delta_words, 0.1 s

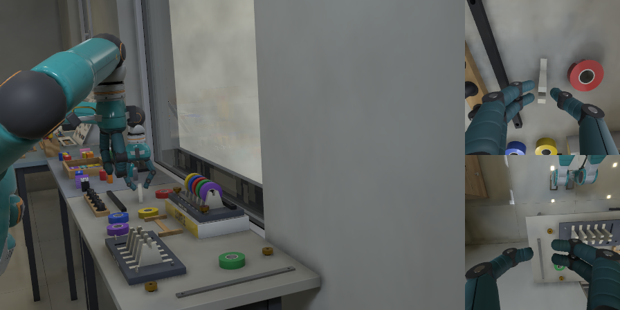R -235 224 1045, 0 100 0, -38 0 93, 25, tips 0 -22 130, 12 20 130, -12 20 130. L -343 432 1847, -1 100 0, 99 1 17, 24, tips 0 21 146, 12 -20 147, -12 -20 147. Base. Camera 487, -1 18 98, 100 6 0

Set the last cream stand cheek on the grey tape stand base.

Rt500500500i500499500m500499500 L right 0 close 10t500495500i500505500m500506500 B500500500
